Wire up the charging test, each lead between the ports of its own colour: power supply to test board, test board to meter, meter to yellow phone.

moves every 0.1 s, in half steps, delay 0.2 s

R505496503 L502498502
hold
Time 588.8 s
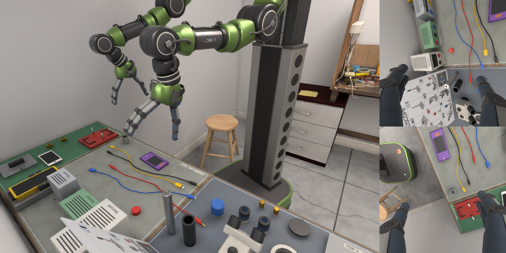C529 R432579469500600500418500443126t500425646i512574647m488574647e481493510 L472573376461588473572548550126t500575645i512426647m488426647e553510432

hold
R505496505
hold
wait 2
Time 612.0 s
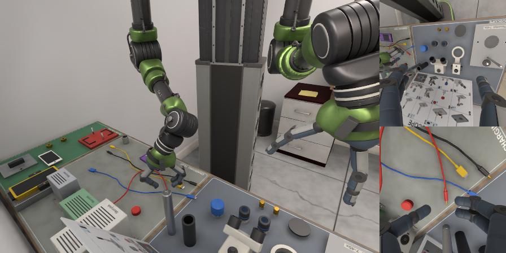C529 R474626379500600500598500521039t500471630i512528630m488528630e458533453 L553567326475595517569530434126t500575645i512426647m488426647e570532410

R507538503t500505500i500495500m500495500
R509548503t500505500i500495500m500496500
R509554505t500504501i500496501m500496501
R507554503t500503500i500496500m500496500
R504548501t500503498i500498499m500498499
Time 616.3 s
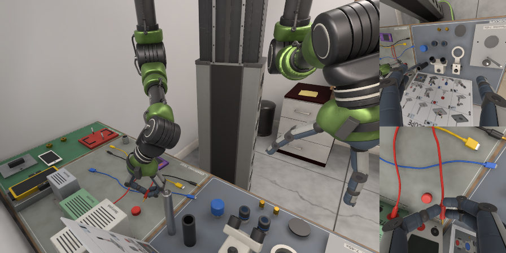C529 R460624369500600500598500482003t500489628i512508630m488510630e465534443 L553567326475595517569530434126t500575645i512426647m488426647e570532410

R474504488500548502500
R474514488500544502500
R475532482500532500500
R474550476
R475552474
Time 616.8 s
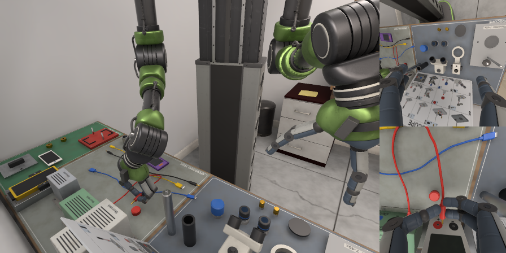C529 R455625366500600500587500450003t500489628i512508630m488510630e466535435 L553567326475595517569530434126t500575645i512426647m488426647e570532410

R480544477t500505498m500495498
R487526486t500506497i500495497m500494497
Ri500494497
Rt500504498i500496498m500495498
hold
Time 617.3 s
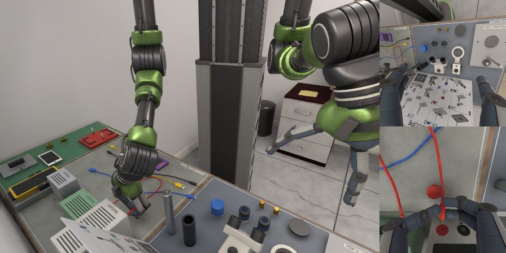C529 R451634361500600500584500446003t500489628i512508630m488510631e466534426 L553567326475595517569530434126t500575645i512426647m488426647e570532410

hold
hold
R498500498498498502500
R495500497496498503500
R495500497494498503500
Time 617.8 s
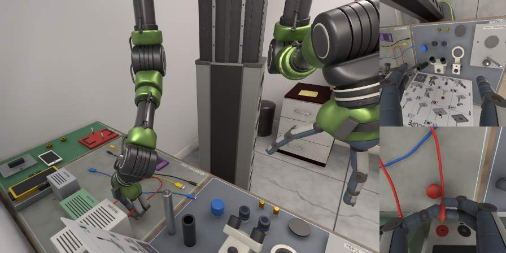C529 R450634361500600500584500446003t500489628i512508630m488510631e466534426 L553567326475595517569530434126t500575645i512426647m488426647e570532410

R496500499494498503500
R493500495
R490500491
R490500489498500502500
R490500489
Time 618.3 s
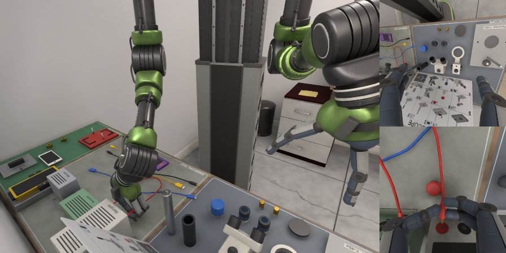C529 R449634360498600497585500448003t500489628i512508630m488510631e466534426 L553567326475595517569530434126t500575645i512426647m488426647e570532410

R492500491
R492498491
R492498491
R490498489
R489498486
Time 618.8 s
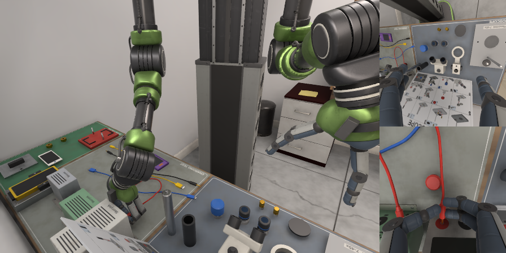C529 R447634357497600497585501447003t500489628i512508630m488510631e466534424 L553567326475595517569530434126t500575645i512426647m488426647e570532410

R489496484t500505497i500495497m500495497
Rt500506497m500494497
Rt500507496i500494497m500493496
hold
hold
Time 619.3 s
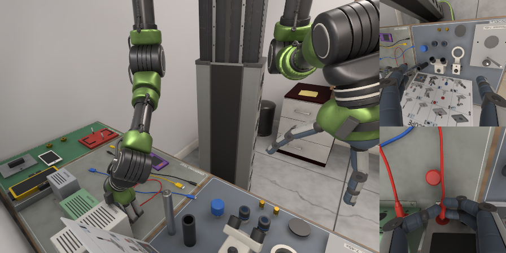C529 R446634356497600497585501447003t500489628i512509630m488510631e466533421 L553567326475595517569530434126t500575645i512426647m488426647e570532410

R494498487t500511493i500490494m500490494
R491496483t500515490i500487492m500487492
R488496478
R488496476
R485496472m500486492
R485496472t500511493i500488493m500488493
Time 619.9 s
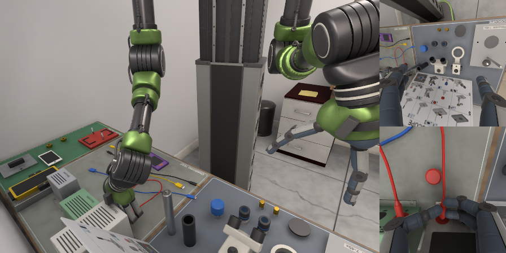C529 R446634355497600497585501448001t500491627i512509631m488509631e465533420 L553567326475595517569530434126t500575645i512426647m488426647e570532410

R487494474
hold
hold
Rt500512492i500487492m500487492
hold
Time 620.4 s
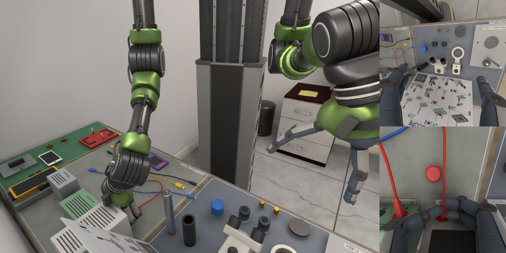C529 R445634354497600498585501448001t500491627i512509631m488509631e465533419 L553567327475595517568530433126t500575645i512426647m488426647e570532410

hold
R493496483t500511493i500488493m500488493
R496496490t500503497i500496496m500496496
R500498498500500500500t500494502i500505499m500504499
R503498504t500491503i500508500m500507500
R503500506t500491503i500508500m500508501
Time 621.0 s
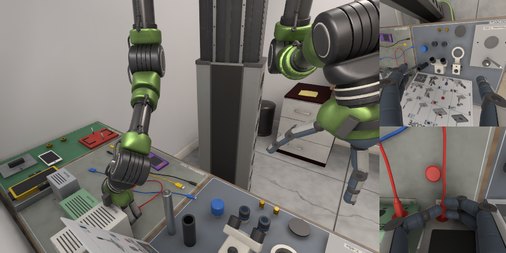C529 R445634354497600497585501448002t500490627i512510631m488510630e465533420 L553567326475595517569530434126t500575645i512426647m488426647e570532410

Rm500505501
R503500508t500498500i500502500
hold
Rt500501500i500499500
hold
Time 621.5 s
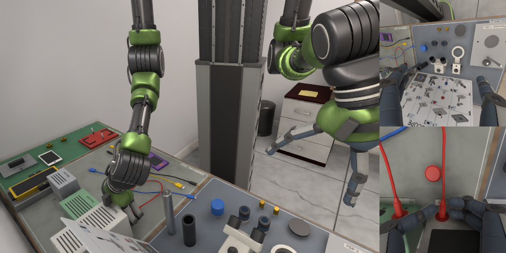C529 R445634354497600497585501448019t500481630i512518631m488517631e465533420 L553567326475595517569530434126t500575645i512426647m488426647e570532410

hold
hold
hold
hold
hold
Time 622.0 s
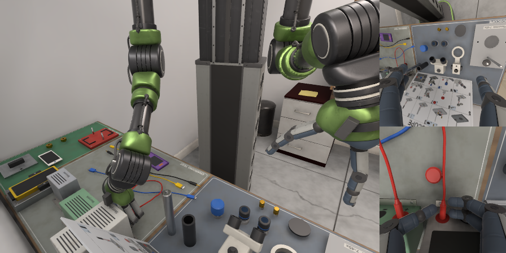C529 R445634355497600498585501448018t500482630i512517630m488517631e465533420 L553567326475595517569530434126t500575645i512426647m488426647e570532410

hold
hold
R501498504
hold
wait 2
R505482503500498500500
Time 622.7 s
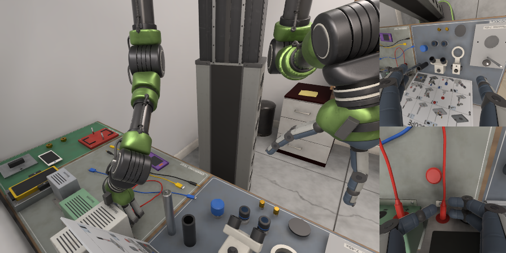C529 R445634355497600498585501448018t500482630i512517630m488517631e466533421 L553567326475595517569530434126t500575645i512426647m488426647e570532410

R510464509500496500500
R522446521500484500500
R534440533500472500500t500496500i500504500m500504500
R546444543500460500500t500489500i500511500m500511500
R552452546500456498500
R553466548502452498500
